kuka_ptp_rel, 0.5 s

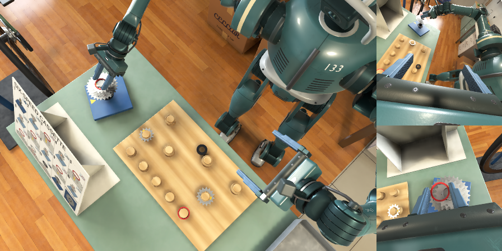R joints 47 97 -62 106 -116 36 38, 466 -539 170, 66 -15 -73, -20 -98 1, 42. L joints 84 28 -45 84 -56 91 -20, 443 33 449, -26 -81 -53, -95 11 30, 110. Torso joints 427. Base. Camera 665 -16 1084, -27 -18 -95, -61 80 2

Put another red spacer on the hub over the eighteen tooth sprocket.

R: PTP_REL {A1 -0.92, A2 0.41, A3 -1.08, A4 -1.49, A5 0.01, A6 -1.84, A7 -0.24}
R: GRIP(30.6)
L: PTP_REL {A1 -0.01, A2 0.05, A3 0.02, A4 0.08, A5 0.02, A6 -0.01, A7 0.02}
